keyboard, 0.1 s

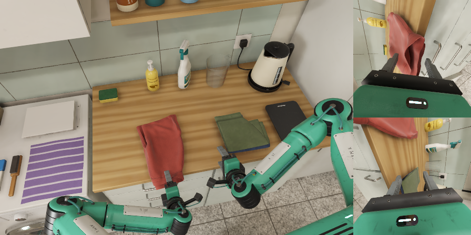R 156 858 399, -22 50 84, -12 -87 48, 60. L -51 985 348, -23 47 86, 13 88 -45, 75. Base. Camera 1871, -1 83 56, 100 2 0

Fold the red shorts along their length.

L> a1 w3
